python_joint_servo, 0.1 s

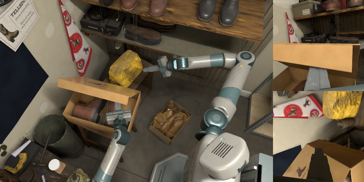R joints 86 108 -97 127 -122 23 -38, 519 -548 914, 87 12 -49, -50 31 -81, 0. L joints 69 11 -73 112 23 -46 -131, 596 -258 1002, 48 -86 -18, -87 -49 0, 0. Torso joints 579. Camera 290 193 2000, 18 -45 -87, -94 -34 -2
right.servo_j([1.509, 1.885, -1.689, 2.219, -2.129, 0.399, -0.656])
right.gripper.move(0.000)
left.servo_j([1.202, 0.188, -1.271, 1.963, 0.394, -0.795, -2.283])
left.gripper.move(0.000)
torso.move(0.579)

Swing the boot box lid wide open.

right.servo_j([1.518, 1.886, -1.700, 2.222, -2.150, 0.396, -0.643])
left.servo_j([1.225, 0.024, -1.263, 1.832, 0.351, -0.826, -2.273])
